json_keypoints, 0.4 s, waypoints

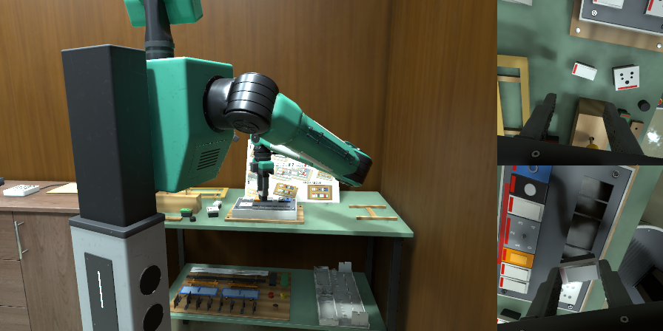R 496 -73 111, -1 0 -100, -69 -73 0, 44. L 524 163 158, 0 0 -100, -94 -34 0, 56. Base. Camera -627 -611 459, 87 46 -20, 47 -88 -2
{"right": {"points": [497.0, -73.3, 231.4, 518.0, -49.8, 111.3, 474.2, -96.3, 111.5]}, "left": {"points": [524.0, 162.6, 277.6, 487.9, 150.1, 157.6, 559.4, 175.6, 157.5]}, "base": [0.0, 0.0, 0.000]}

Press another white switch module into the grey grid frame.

{"right": {"points": [491.2, -45.0, 222.8, 513.1, -35.9, 102.7, 468.8, -53.9, 102.8]}, "left": {"points": [523.7, 161.9, 277.8, 487.9, 149.8, 157.7, 559.4, 175.3, 157.9]}}
